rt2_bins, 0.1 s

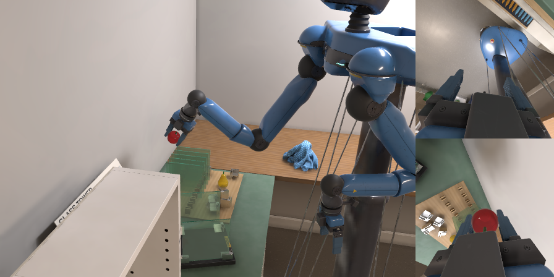R 631 -299 362, 41 -29 -86, 72 -47 50, 54. L 118 216 177, -12 0 -99, 0 -100 0, 94. Base. Camera 708 1297 1060, -13 -91 -40, -99 13 2

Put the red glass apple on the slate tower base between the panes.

0 127 148 123 132 129 132 136 128 128 128 128 128 128 0 128 128 128
